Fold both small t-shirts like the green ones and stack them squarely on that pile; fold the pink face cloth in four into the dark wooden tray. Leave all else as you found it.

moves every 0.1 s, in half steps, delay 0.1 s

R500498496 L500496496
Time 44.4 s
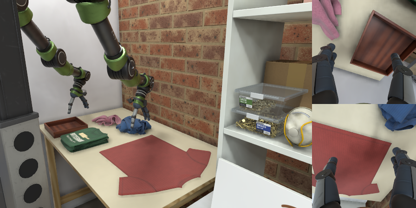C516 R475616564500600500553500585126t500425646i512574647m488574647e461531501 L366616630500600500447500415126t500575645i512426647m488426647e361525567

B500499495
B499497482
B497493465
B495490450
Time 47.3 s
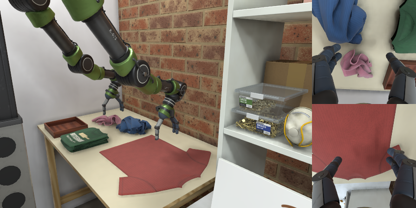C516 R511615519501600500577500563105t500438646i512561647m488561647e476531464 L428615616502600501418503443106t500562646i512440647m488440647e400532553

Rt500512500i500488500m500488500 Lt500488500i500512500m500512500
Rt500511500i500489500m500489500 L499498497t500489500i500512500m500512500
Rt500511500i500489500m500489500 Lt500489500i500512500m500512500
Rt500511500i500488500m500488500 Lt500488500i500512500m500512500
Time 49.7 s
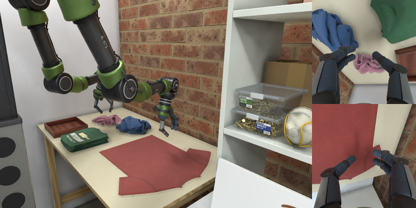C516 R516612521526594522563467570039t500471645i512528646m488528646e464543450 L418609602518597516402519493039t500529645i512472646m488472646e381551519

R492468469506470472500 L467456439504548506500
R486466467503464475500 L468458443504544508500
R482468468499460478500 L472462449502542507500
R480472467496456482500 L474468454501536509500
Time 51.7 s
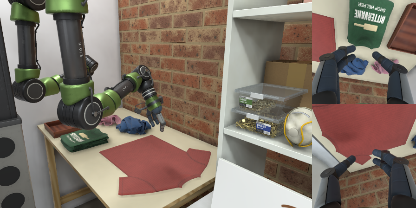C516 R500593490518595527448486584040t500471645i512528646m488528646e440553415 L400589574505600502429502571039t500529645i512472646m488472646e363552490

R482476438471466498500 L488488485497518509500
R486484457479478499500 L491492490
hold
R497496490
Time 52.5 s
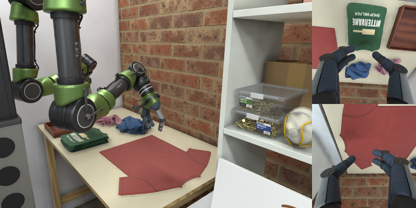C516 R497590479515598513431501573040t500471645i512528646m488528646e437553409 L398587571500600500438500578039t500529645i512472646m488472646e362552488

hold
hold
R497500497 L500500500
hold
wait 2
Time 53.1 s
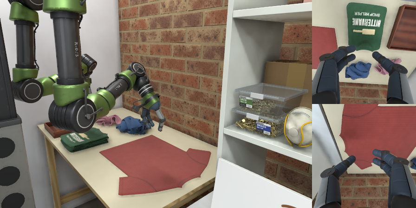C516 R496590479516598513432501573040t500471645i512528646m488528646e437553409 L398587571500600500438500578039t500529645i512472646m488472646e362552488

R495494496498492499500t500502500i500499500m500499500 L505496491500508500500t500499500i500501500m500501500
R491490490496486499500t500503500i500498500m500498500 L513492483500516500500t500497500i500502500m500502500
R488488487496480500500t500509498i500494499m500494499 L517490476500522500500t500487497i500509498m500509498
R487488484496478500500t500503500i500498500m500498500 L520488473500526500500t500497500i500502500m500502500
R485486484494476500500t500498500 L522488470501528498500t500488496i500510498m500510498
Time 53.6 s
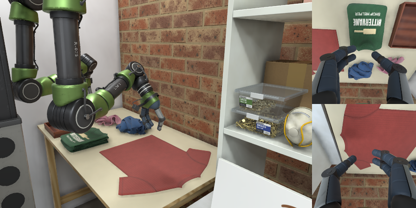C516 R496589478515598512427503569034t500475645i512526646m488526646e436553408 L400586570500600500443500582033t500525645i512475646m488475646e361552487

R483486483494474500500i500502501m500502501 L524488468501532498500t500505501i500498501m500498501
R483484483494470500500 L526486465500534500500
R482484480493468502500i500501500m500501500 L528486464500538500500
R480482480491464501500 L532484460500540500500
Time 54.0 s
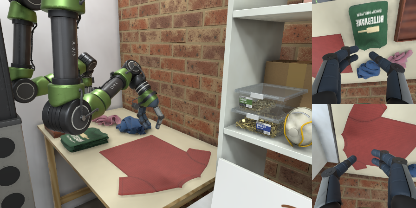C516 R493587475513599511418505557035t500473645i512526647m488526647e435552404 L404585565500600500458500591027t500522644i512478646m488478646e357551485

R479480477491462501500 L534484459500544500500t500501501
R479480477491460501500 L536482456501546498500
R477478475493458502500 L538480454501548498500
R477478475493458502500 L539480452501548498500
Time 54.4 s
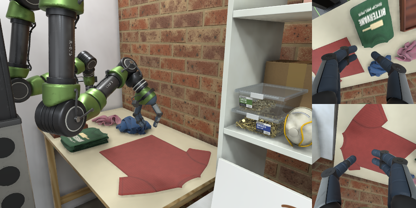C516 R490584472511599509409506541036t500473645i512526646m488526646e432551399 L409582559500600500478500597033t500526645i512476646m488476646e353550484

R475476474493456502500 L539480451500550500500
R477476476493456502500 L539480452500550500500
R477478476492456504500 L539482452498550499500
R477478476492458504500 L538482454498548499500
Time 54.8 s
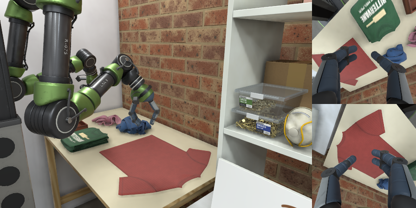C516 R486580468507600506401506514036t500473645i512526646m488526646e429550392 L416579551500600500509500600033t500526646i512476646m488476646e348549484

R477480476492460504500 L537482456500546500500
R479480477494462504500 L535482457500544500500
R480482480495464502500 L533484461500542500500
R482482480497468503500 L531486462499538497500
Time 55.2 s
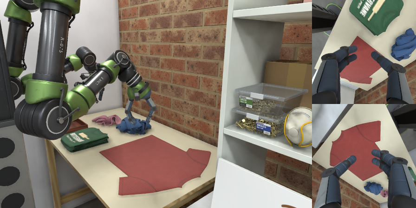C516 R482577464504600503400504491036t500473645i512526646m488526646e426548387 L422576544500600500535500594033t500526646i512476646m488476646e345548487

R483484483497470503500 L530486466499536497500
R485486484497472503500 L526488469498532499500
R487488484497474503500 L523488472500530500500
R488488487497476503500 L522488474500528500500
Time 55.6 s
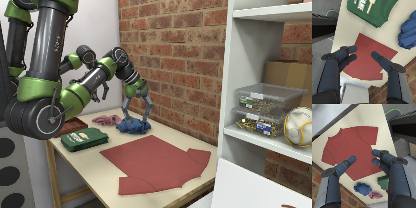C516 R480574461502600502404502473036t500473645i512526646m488526646e423546383 L427574538500600500554500584033t500526646i512476646m488476646e345549489

R488488487497478503500 L520490475500524500500
R490490492499484502500 L513494483500518500500
L506496489
L501498496
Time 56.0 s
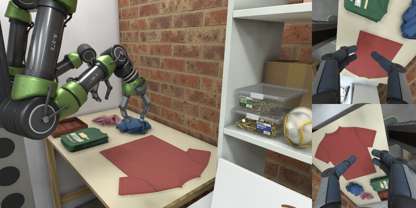C516 R478572459500600500408500461036t500473645i512526646m488526646e421545382 L431572534500600500565500576033t500526646i512476646m488476646e345549491

hold
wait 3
R501500498 L500500500
L499502502
hold
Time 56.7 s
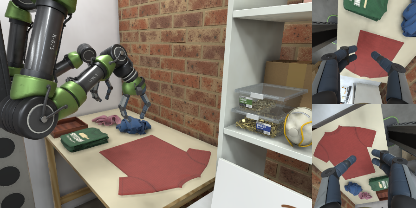C516 R477572459500600500408500460036t500473645i512526646m488526646e421545381 L431572534500600500566500575033t500526646i512476646m488476646e345549491

hold
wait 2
R498506499 L500504500
R498514499e502516501 L500514500e500516500
R498528499e502530501 L498528499e500530500
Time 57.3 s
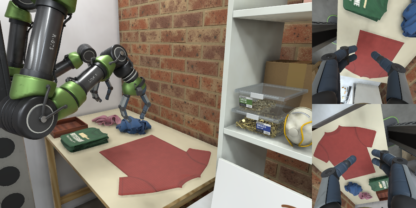C516 R478573459500600500408500460036t500473645i512526646m488526646e420545381 L431573534500600500566500575033t500526646i512476646m488476646e345549491

R500540500e501546503 L498540499e500546500
R500552500e500552500 L498552499e498550499
R500564500e499554497 L500564500e496552499
R500566500e499554497 L500566500e496554499
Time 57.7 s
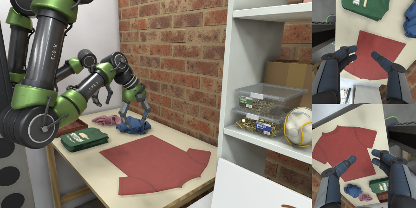C516 R478580459500600500408500460036t500473645i512526646m488526646e420551381 L431580534500600500566500575033t500526646i512476646m488476646e345555491

R498562499e499554497 L500562500e498554499
R498556499e500554500 L500556500e498554499
R498556499e500554500 L498554499e498554499
R500552500e502556501 L498552499e500554500
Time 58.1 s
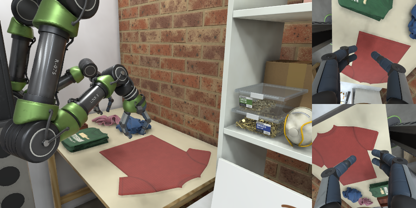C516 R477590459500600500408500460036t500473645i512526646m488526646e420559381 L431590534500600500566500575033t500526646i512476646m488476646e345564491

R500554500e500556500 L498554499e500556500
R500554500e500556500 L500556500e500556500
R498554499e500556500 L500554500e500556500
R498554499e500556500 L501554498e500556500
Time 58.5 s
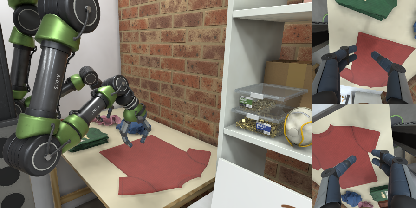C516 R478599459500600500408500460036t500473645i512526646m488526646e420568381 L431599534500600500566500575033t500526646i512476646m488476646e344573491

R498554499e500556500 L501554498e500556500
R500556500e500556500 L500554500e500556500
R500554500e500556500 L498554499e500556500
R500554500e500556500 L498554499e500556500
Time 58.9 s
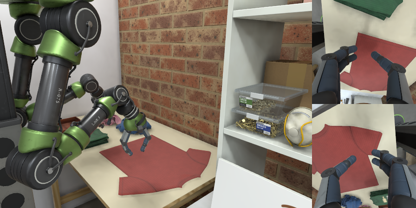C516 R477608459500600500408500460036t500473645i512526646m488526646e420577381 L431608534500600500566500575033t500526646i512476646m488476646e344582491

R500554500e500556500 L498554499e500556500
R498554499e500556500 L500554500e500556500
R498556499e500556500 L500556500e500556500
R498552499e502556501 L500552500e502556501
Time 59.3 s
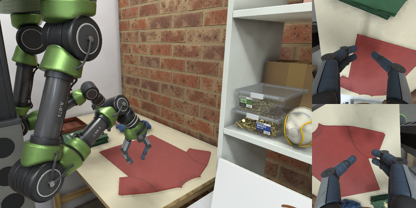C516 R477617459500600500408500460036t500473645i512526646m488526646e420586381 L431617534500600500566500575033t500526646i512476646m488476646e344591491

R500546500e502558505 L500546500e504556501
R500532500e502548505 L500532500e506548502
R500520500e502532505 L500520500e504530501
hold
